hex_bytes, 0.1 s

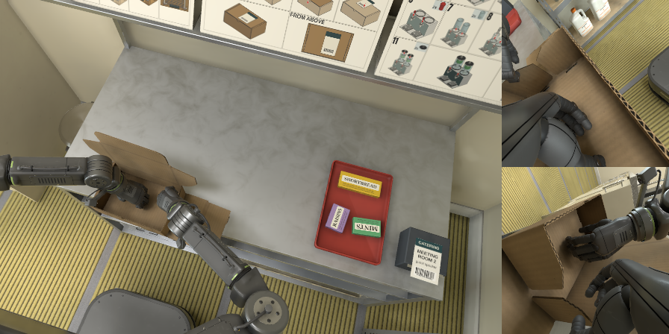R -198 1038 330, 20 86 47, -92 0 38, 16, tips 14 19 91, 14 58 92, 5 37 59, -9 35 52, -18 34 47. L -348 1089 338, -30 95 8, -92 -31 24, 34, tips 13 -16 105, 18 -61 104, 3 -62 105, -11 -64 102, -23 -65 91. Base. Camera 1829, 2 92 39, 100 -2 0

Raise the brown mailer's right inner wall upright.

80F7B77C88038378E6B217F37CC8007FA8388018008008008008008008008008008008008008008008008FE800800800800800800800800800800800800800800800800800800
